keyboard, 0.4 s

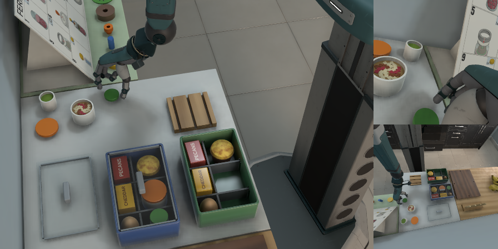R -198 1047 948, -14 95 -28, -90 0 44, 37, tips 15 11 125, 15 82 125, 6 44 74. Camera 1076, 0 78 62, 100 0 0

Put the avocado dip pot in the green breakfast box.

> f11 x1 thumb 0 1 0
